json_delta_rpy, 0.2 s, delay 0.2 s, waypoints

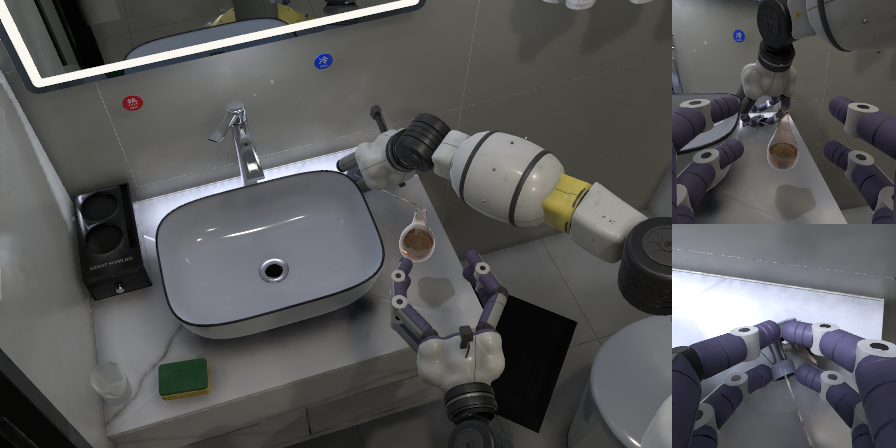R 1135 -76 742, 56 12 -82, 15 -99 -5, 1, tips 29 -16 230, 29 11 229, -29 27 234, -29 -27 234. L 747 -69 882, 97 -23 0, -23 -97 0, 100, tips 29 63 235, 29 -63 234, -29 -63 235, -29 63 235. Camera 144 326 2032, 55 -18 -81, -34 -94 -3

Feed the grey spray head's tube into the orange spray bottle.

{"right": {"position": {"x": -0.8, "y": -0.5, "z": 0.1}, "grip": 0.01, "thumb": {"thumb_x": 0.0, "thumb_y": -0.7, "thumb_z": 0.0}, "index": {"index_x": 0.0, "index_y": -0.2, "index_z": 0.0}, "middle": {"middle_x": 0.0, "middle_y": -16.7, "middle_z": -5.5}, "ring": {"ring_x": 0.0, "ring_y": 17.5, "ring_z": -5.8}}, "left": {"position": {"x": 0.0, "y": 0.1, "z": 0.0}, "rotation": {"roll": 0.5, "pitch": -0.4, "yaw": -0.3}, "grip": 0.49, "thumb": {"thumb_x": 0.0, "thumb_y": -0.1, "thumb_z": 0.2}, "index": {"index_x": 0.0, "index_y": 0.6, "index_z": 0.4}, "middle": {"middle_x": 0.0, "middle_y": -0.2, "middle_z": 0.0}, "ring": {"ring_x": 0.0, "ring_y": 0.2, "ring_z": 0.0}}}
